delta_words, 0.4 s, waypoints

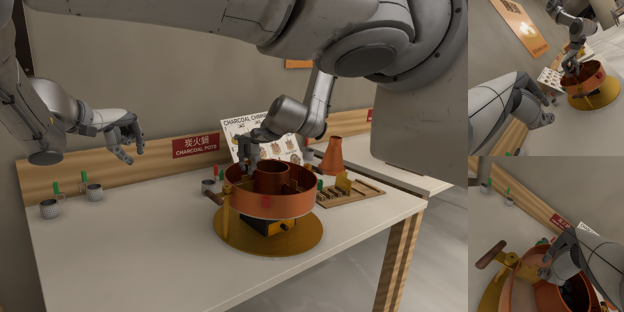R 49 361 895, -6 99 9, -54 -11 83, 5, tips 16 35 134, 17 66 135, 7 47 74, -11 43 68. L -220 258 710, 21 91 37, -45 42 -78, 8, tips 16 -33 134, 17 -67 136, 7 -47 80, -11 -43 71. Base. Camera 577, 1 34 94, 100 -3 0

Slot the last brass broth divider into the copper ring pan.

R up 6 tipaway 0 close 1t500500500i500499500m500500502r500500502 L down 1 close 1t500500500i500500500m500500500r500500500 B500500500
